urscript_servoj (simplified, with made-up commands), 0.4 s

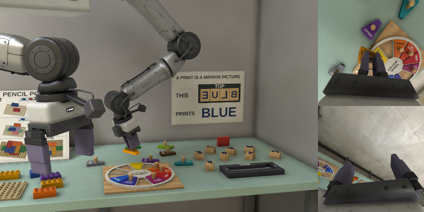R joints 50 21 -72 74 -125 78 22, 550 -104 233, 2 6 -100, 45 -89 -5, 94. L joints 15 49 -106 111 9 -81 11, 61 299 89, -3 37 -93, 100 8 0, 13. Torso joints 602. Base. Camera 1134 -282 413, -83 54 -15, 54 84 -1
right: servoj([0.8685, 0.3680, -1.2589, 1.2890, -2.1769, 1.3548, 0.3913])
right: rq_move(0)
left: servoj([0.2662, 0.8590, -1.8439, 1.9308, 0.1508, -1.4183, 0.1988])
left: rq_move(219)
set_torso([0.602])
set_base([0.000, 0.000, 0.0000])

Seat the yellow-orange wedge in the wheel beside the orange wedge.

right: servoj([0.8682, 0.3675, -1.2590, 1.2875, -2.1770, 1.3538, 0.3906])
left: servoj([0.3340, 0.8623, -1.9395, 1.9291, 0.0524, -1.4048, -0.0089])
left: rq_move(255)
set_base([0.000, 0.000, -0.0002])
